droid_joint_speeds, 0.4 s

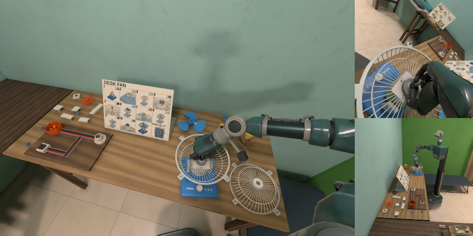R joints 82 71 -112 117 108 -40 -60, 379 -171 149, 0 1 -100, 5 100 1, 8, tips 17 31 106, 18 63 107, 6 45 63, -10 43 56, -22 42 51. Torso joints 808. Base. Camera 130 -19 727, 65 -12 -75, -19 -98 0

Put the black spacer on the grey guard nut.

[0.00, 0.00, 0.00, 0.00, 0.00, 0.00, 0.00, 0.88, -0.004, -0.022, 0.005, -0.002, 0.022, 0.008, 0.000, 0.000, 0.000, 0.000, 0.000, 0.000, 0.000, 0.000, 0.000, 0.000, 0.000, 0.000, 0.000]
